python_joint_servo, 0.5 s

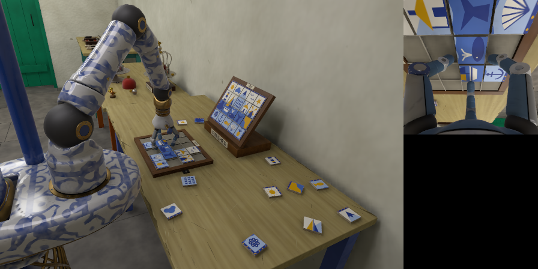R joints -37 42 5 108 2 25 -111, 402 318 37, 2 11 -99, -86 51 4, 71, tips 0 -44 147, 38 22 147, -37 22 147. Torso joints 584. Base. Camera 91 -673 626, 40 79 -47, 90 -43 4
arm.servo_j([-0.646, 0.737, 0.081, 1.886, 0.038, 0.438, -1.939])
arm.gripper.move(0.071)
arm.move_thumb(0.000, -0.044, 0.147)
arm.move_index(0.038, 0.022, 0.147)
arm.move_middle(-0.037, 0.022, 0.147)
torso.move(0.584)
base.move(0.000, 0.000, 0.000)

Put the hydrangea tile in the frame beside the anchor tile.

arm.servo_j([-0.486, 0.611, 0.078, 2.054, 0.069, 0.395, -1.944])
arm.gripper.move(0.072)
arm.move_thumb(0.000, -0.045, 0.147)
arm.move_middle(-0.038, 0.022, 0.147)
